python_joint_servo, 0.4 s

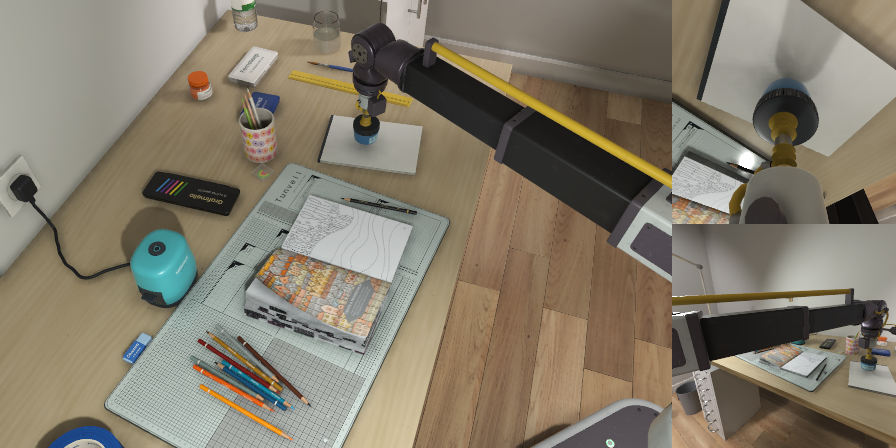R joints -17 91 194 194 0 -88 11, 887 262 71, 5 2 -100, 11 -99 -2, 0. Torso joints 503. Camera 65 723 897, 57 -27 -78, -43 -90 -1
arm.servo_j([-0.303, 1.582, 0.194, 0.194, 0.005, -1.529, 0.197])
arm.gripper.move(0.000)
torso.move(0.503)

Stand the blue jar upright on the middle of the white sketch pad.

arm.servo_j([-0.290, 1.556, 0.194, 0.194, -0.001, -1.509, 0.193])
